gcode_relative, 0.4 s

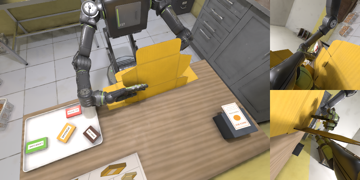R 670 -165 926, 83 54 -11, -54 84 7, 29, tips 55 105 73, 25 143 96, 4 154 101, -18 145 97, -40 122 87. L 515 -88 861, 35 -46 -82, 16 89 -43, 96, tips 14 12 123, 24 -106 124, 6 -106 125, -10 -40 66, -21 -39 60. Base. Camera 840 -238 1447, -43 17 -89, 35 94 1

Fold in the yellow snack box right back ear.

T1 G91 G1 X39.1 Y-2.8 Z-39.4 A5.2 B21.1 C-3.2 S29.2
T1 M100 (thumb) -1.6 -1.0 2.1
T1 M100 (index) 0.6 1.4 -1.4
T2 G91 G1 X0.4 Y0.0 Z-0.2
